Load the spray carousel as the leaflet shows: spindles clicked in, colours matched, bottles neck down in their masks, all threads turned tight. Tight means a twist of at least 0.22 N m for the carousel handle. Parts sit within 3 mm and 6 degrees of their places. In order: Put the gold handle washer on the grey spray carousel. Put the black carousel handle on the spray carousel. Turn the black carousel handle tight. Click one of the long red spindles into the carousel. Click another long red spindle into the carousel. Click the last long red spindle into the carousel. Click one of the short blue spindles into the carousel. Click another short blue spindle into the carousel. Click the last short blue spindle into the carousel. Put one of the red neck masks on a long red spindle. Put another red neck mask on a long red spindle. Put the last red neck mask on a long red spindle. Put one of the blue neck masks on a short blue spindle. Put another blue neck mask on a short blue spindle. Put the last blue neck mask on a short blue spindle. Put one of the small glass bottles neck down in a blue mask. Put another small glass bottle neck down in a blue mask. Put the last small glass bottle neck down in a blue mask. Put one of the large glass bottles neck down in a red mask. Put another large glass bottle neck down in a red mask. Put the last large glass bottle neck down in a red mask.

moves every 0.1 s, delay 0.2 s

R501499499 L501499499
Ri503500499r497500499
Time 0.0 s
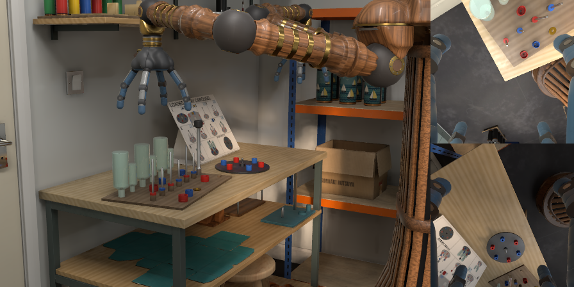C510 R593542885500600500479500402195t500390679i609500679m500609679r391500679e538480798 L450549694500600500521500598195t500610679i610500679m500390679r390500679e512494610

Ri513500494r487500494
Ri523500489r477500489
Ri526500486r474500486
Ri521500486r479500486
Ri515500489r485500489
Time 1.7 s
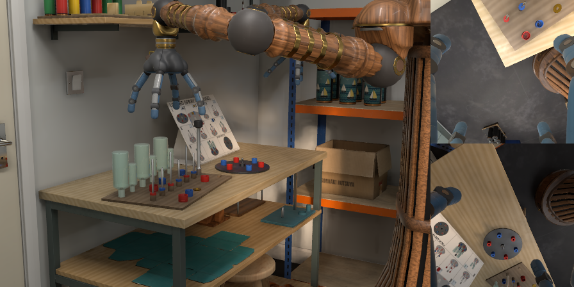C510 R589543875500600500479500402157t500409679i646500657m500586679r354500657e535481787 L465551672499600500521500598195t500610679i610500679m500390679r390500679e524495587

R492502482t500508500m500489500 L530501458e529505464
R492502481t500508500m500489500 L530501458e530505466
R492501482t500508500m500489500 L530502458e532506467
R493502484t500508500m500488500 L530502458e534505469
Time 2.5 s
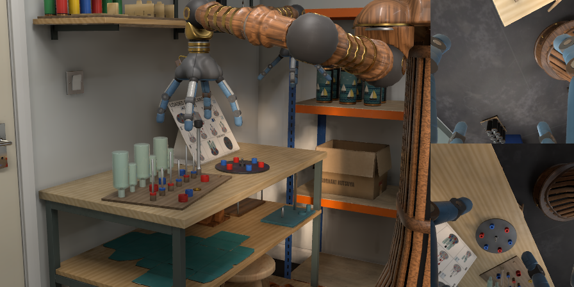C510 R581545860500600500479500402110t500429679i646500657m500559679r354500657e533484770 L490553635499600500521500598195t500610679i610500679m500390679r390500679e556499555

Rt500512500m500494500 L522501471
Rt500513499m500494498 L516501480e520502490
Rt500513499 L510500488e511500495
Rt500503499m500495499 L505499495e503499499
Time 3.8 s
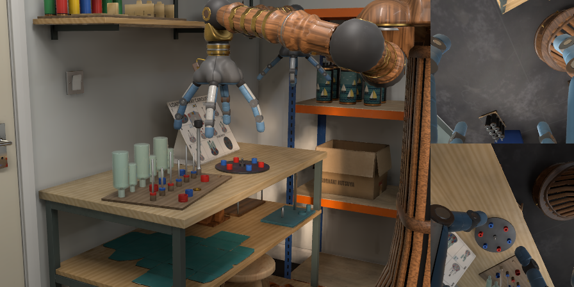C510 R581545860500600500479500402069t500455678i646500657m500544678r354500657e533484770 L501554620500600500521500598195t500610679i610500679m500390679r390500679e572502546

hold
R501495504503500498500
R500488506507500496500
R499479508511500494500 L501499500
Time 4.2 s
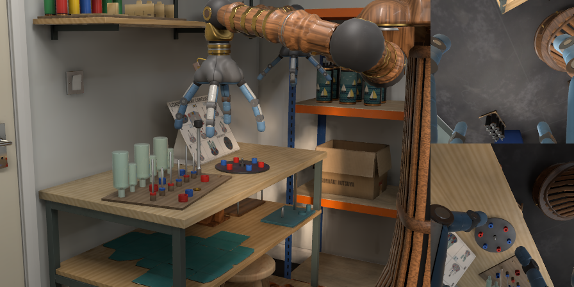C510 R582544860501600501479501402069t500455678i646500657m500544678r354500657e533485769 L501554621500600500521500598195t500610679i610500679m500390679r390500679e572502546

R499473510515501492500
R498466510518501491500
R497460510520500489500
R495456508522500489500
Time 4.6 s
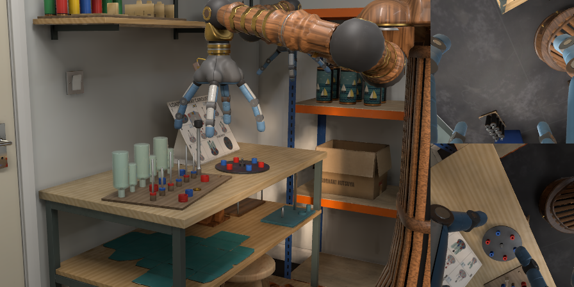C510 R581534864511598519479521404070t500455678i646500657m500544678r354500657e531491758 L501554620500600500521500598195t500610679i610500679m500390679r390500679e572502546

R493456506522500489500
R492455502522500490500e499540474
R492454500523500490500
R491453497523500490500
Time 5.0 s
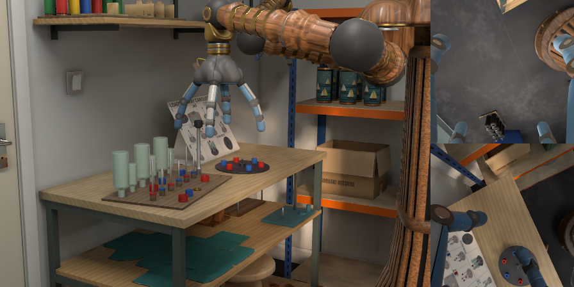C510 R578514868525584549485553417070t500455678i646500657m500544678r354500657e530505746 L501554620500600500521500598195t500610679i610500679m500390679r390500679e572501546

R490453494523500491500
R489454491523500491500
R488454488523501491500
R487455485523501491500
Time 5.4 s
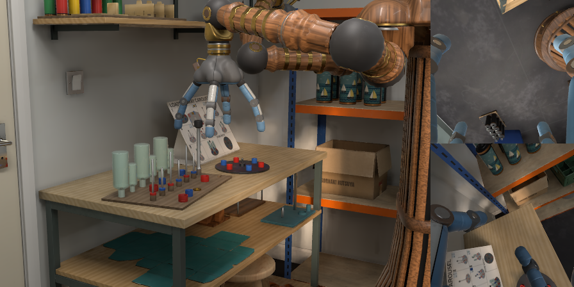C510 R574493866534559574494579440070t500455678i646500657m500544678r354500657e532521738 L501554621500600500521500598195t500610679i610500679m500390679r390500679e572501546

R487456483523500491500
R488458481523500491500
R487459479523501491500
R486460477523502491500
